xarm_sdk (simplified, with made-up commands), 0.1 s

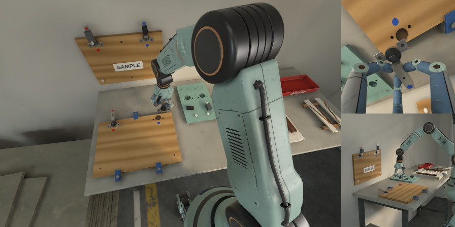R 513 151 83, 9 2 -100, 86 51 9, 21, tips 0 -18 132, 19 10 132, -15 7 131. Base. Camera 41 198 679, 55 -10 -83, -17 -98 0
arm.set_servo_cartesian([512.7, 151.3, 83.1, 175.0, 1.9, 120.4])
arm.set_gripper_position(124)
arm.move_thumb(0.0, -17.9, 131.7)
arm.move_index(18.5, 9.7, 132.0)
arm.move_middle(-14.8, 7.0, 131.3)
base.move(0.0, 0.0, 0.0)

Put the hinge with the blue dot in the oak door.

arm.set_servo_cartesian([499.9, 171.0, 61.0, 178.6, 0.9, 120.5])
arm.set_gripper_position(36)
arm.move_thumb(0.0, -14.5, 129.8)
arm.move_index(11.9, 5.7, 128.3)
arm.move_middle(-9.8, 7.1, 129.3)
base.move(0.0, 0.2, 0.0)
